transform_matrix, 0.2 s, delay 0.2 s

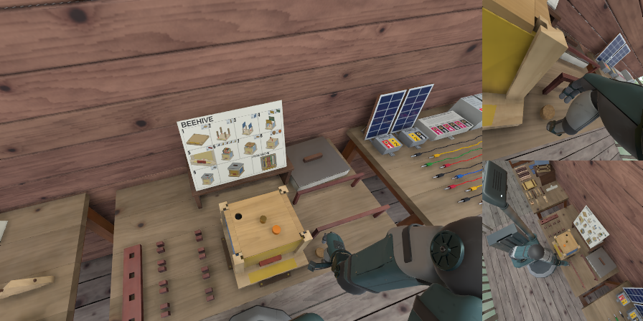R 316 325 79, 0 0 -100, 64 76 0, 54, tips 15 12 124, 21 81 125, 4 82 125. Base. Head 70 53. Camera -34 243 873, 21 57 -80, 94 -35 0
matrix: -0.765 0.644 0.003 0.316 0.644 0.765 -0.001 0.325 -0.003 0.001 -1.000 0.079; gripper: 0.054; thumb: 0.015 0.012 0.124; index: 0.021 0.081 0.125; middle: 0.004 0.082 0.125
base: 0.000 0.000 0.000
head: 1.217 0.919

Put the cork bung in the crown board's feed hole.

matrix: -0.763 0.646 0.005 0.314 0.646 0.763 -0.002 0.320 -0.005 0.002 -1.000 0.067; gripper: 0.055
